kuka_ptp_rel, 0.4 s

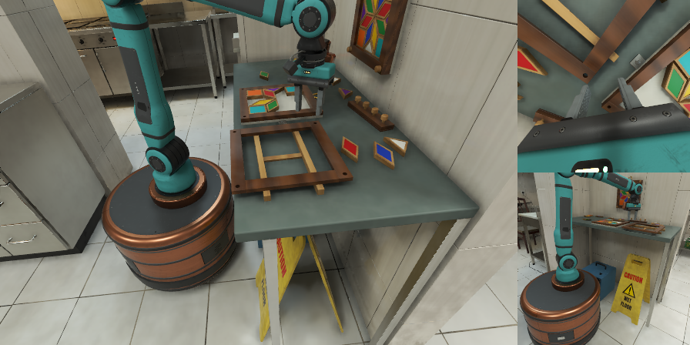R joints 28 0 105 0 75 -80, 581 -270 915, 0 1 -100, -79 61 0, 50. Camera 396 -921 1232, 4 78 -63, 99 -10 -6

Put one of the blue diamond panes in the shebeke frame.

PTP_REL {A1 3.23, A2 7.84, A3 -9.42, A4 -0.14, A5 1.76, A6 -8.51}
GRIP(53.1)
